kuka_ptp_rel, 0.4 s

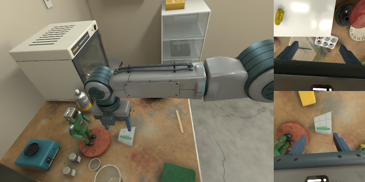R joints 43 1 44 1 -87 90, 729 -257 85, 0 -1 -100, -100 1 0, 72. L joints 44 0 63 0 -107 0, 725 240 212, 0 0 -100, 0 -100 0, 110. Torso joints 875. Camera 572 10 527, 18 -70 -69, -98 -13 -12

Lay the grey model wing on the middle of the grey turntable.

R: PTP_REL {A1 0.00, A2 0.45, A3 -7.75, A4 0.32, A5 7.71, A6 -0.49}
L: PTP_REL {A1 0.07, A2 0.06, A3 -0.23, A4 0.08, A5 0.13, A6 -0.02}
